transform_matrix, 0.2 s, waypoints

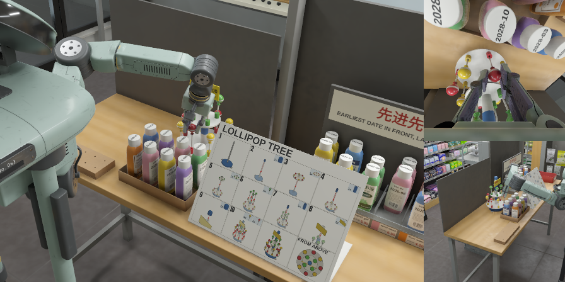R 714 -99 155, 22 26 -94, -24 95 21, 23. Base. Camera -383 -745 946, 74 39 -55, 49 -87 4
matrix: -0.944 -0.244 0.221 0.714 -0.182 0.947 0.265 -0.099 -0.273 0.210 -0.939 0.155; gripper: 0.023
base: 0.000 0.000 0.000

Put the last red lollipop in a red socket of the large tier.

matrix: -0.945 -0.243 0.217 0.713 -0.175 0.941 0.289 -0.100 -0.275 0.235 -0.932 0.148; gripper: 0.016
